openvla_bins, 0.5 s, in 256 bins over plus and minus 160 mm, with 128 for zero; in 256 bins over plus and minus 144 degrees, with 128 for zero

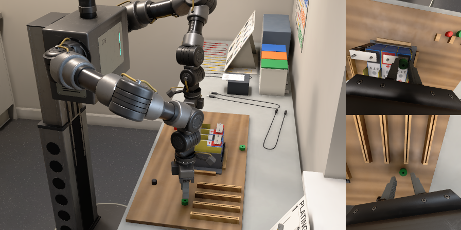R 40 257 1488, 0 88 48, 8 47 -88, 38. L 74 35 1750, 0 88 47, 26 -46 85, 24. Base. Camera 1009, -1 -88 -48

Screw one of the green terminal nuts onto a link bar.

128 128 128 128 128 128 88 128 128 128 128 105 116 90 128 128 128
